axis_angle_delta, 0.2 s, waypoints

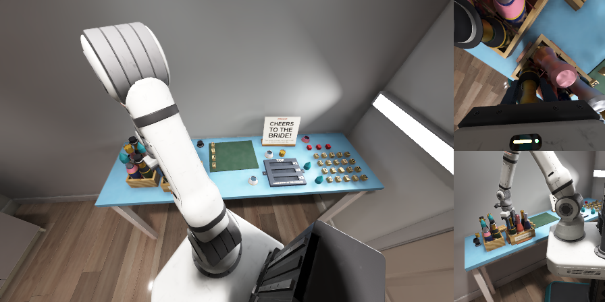R 441 -127 134, 0 0 -100, -18 -98 0, 44. Base. Head -57 49. Camera -33 84 765, 36 -55 -75, -84 -55 0

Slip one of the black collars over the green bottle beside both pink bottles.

position: 0.0 0.0 -0.2; rotation: 0.50 -0.81 -0.32 0.1; gripper: 4.3
base: 0.0 0.0 0.0
head: 0.2 0.0
